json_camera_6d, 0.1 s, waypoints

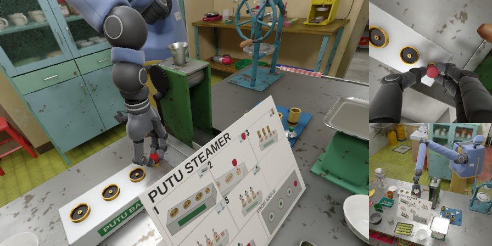R -96 106 588, 11 80 58, 38 -58 72, 15, tips 0 -18 175, 15 20 177, -15 18 177. Base. Camera 529, -11 -80 -59
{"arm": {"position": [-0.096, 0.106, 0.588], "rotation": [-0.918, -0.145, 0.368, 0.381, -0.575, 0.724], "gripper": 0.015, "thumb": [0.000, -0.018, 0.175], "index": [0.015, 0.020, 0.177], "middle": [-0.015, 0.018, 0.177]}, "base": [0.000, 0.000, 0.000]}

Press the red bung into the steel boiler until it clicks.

{"arm": {"position": [-0.093, 0.118, 0.597], "rotation": [-0.922, -0.170, 0.348, 0.377, -0.604, 0.702], "gripper": 0.001, "thumb": [0.000, 0.007, 0.163], "index": [0.015, -0.002, 0.169], "middle": [-0.015, -0.001, 0.169]}, "base": [0.000, 0.001, 0.001]}
